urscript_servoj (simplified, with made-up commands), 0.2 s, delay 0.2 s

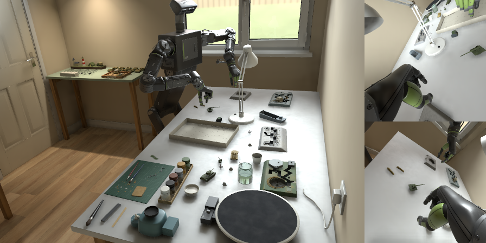R joints 37 58 -63 127 77 -57 -31, 297 -122 872, -1 0 -100, 3 100 0, 21, tips 15 22 124, 15 71 125, 6 44 74, -10 40 66, -22 39 60. L joints 82 87 -120 142 28 -40 50, 299 243 891, 0 0 -100, -87 50 0, 17, tips 15 -24 124, 15 -69 125, 6 -43 74, -10 -40 66, -21 -39 59. Torso joints 462. Base. Camera 1417 -1579 1567, -62 67 -41, 76 65 -7
right: servoj([0.6544, 1.0116, -1.0987, 2.2127, 1.3354, -0.9976, -0.5497])
right: rq_move(200)
right: set_thumb([0.015, 0.022, 0.124])
right: set_index([0.015, 0.071, 0.125])
right: set_middle([0.006, 0.044, 0.074])
right: set_ring([-0.010, 0.040, 0.066])
right: set_little([-0.022, 0.039, 0.060])
left: servoj([1.4336, 1.5143, -2.0979, 2.4795, 0.4885, -0.6922, 0.8790])
left: rq_move(210)
left: set_thumb([0.015, -0.024, 0.124])
left: set_index([0.015, -0.069, 0.125])
left: set_middle([0.006, -0.043, 0.074])
left: set_ring([-0.010, -0.040, 0.066])
left: set_little([-0.021, -0.039, 0.059])
set_torso([0.462])
set_base([0.000, 0.000, 0.0000])

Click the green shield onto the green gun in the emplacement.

right: servoj([0.7674, 0.6822, -1.2322, 2.0846, 1.4105, -1.2224, -0.8299])
right: rq_move(201)
right: set_index([0.015, 0.072, 0.125])
right: set_middle([0.006, 0.044, 0.075])
right: set_ring([-0.010, 0.040, 0.067])
right: set_little([-0.021, 0.039, 0.059])
left: servoj([1.4329, 1.5115, -2.0983, 2.4791, 0.4864, -0.6933, 0.8820])
left: set_ring([-0.010, -0.040, 0.065])
set_base([0.000, 0.000, 0.0001])
